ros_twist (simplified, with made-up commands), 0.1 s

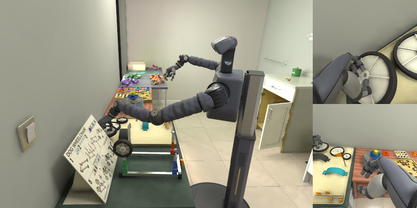R 511 -330 1126, -5 50 -87, 100 9 0, 27, tips 15 25 125, 24 68 125, 6 67 125, -10 40 66, -22 39 60. L 761 259 863, -1 0 -100, -90 -44 1, 11, tips 17 -28 107, 19 -63 109, 6 -44 64, -10 -41 57, -22 -41 52. Base. Camera -15 1279 1523, 35 -87 -35, -93 -37 1

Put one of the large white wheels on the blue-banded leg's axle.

right_twist: {linear: {x: 0.000, y: 0.000, z: 0.000}, angular: {x: 0.00, y: 0.00, z: 0.00}}
right_gripper: {position: 0.028}
right_thumb: {thumb_x: 0.000, thumb_y: 0.000, thumb_z: 0.000}
right_index: {index_x: 0.000, index_y: 0.000, index_z: 0.000}
right_middle: {middle_x: 0.000, middle_y: 0.000, middle_z: 0.000}
right_ring: {ring_x: 0.000, ring_y: 0.000, ring_z: 0.000}
right_little: {little_x: 0.000, little_y: 0.000, little_z: 0.000}
left_twist: {linear: {x: 0.004, y: -0.002, z: 0.145}, angular: {x: 0.00, y: 0.00, z: 0.00}}
left_gripper: {position: 0.000}
left_thumb: {thumb_x: 0.000, thumb_y: 0.000, thumb_z: 0.000}
left_index: {index_x: 0.000, index_y: 0.000, index_z: 0.000}
left_middle: {middle_x: 0.000, middle_y: -0.010, middle_z: -0.007}
left_ring: {ring_x: 0.000, ring_y: 0.000, ring_z: 0.000}
left_little: {little_x: 0.000, little_y: 0.000, little_z: 0.000}
cmd_vel: {linear: {x: 0.000, y: 0.000}, angular: {z: 0.00}}
